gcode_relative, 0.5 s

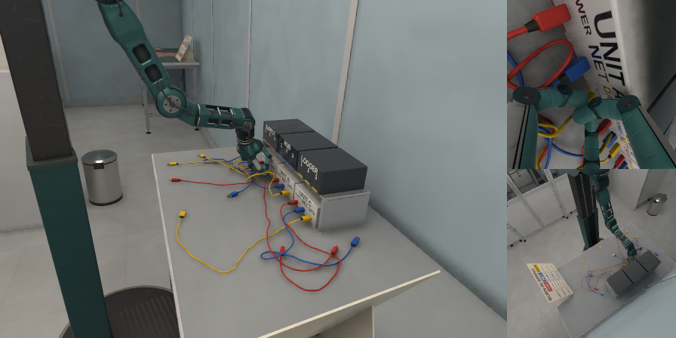R 574 -50 29, 56 -27 -78, 28 -83 48, 15, tips 0 -13 136, -12 -7 125, -18 11 140. Base. Camera -112 -1034 596, 48 77 -42, 85 -52 3

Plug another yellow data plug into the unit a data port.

G91 G1 X2.8 Y-0.6 Z0.6 A-0.2 B-0.6 C-0.1 S18.7
M100 (thumb) 0.0 6.1 -6.5
M100 (index) -2.5 -1.3 1.3
M100 (middle) 6.4 -4.0 -12.0
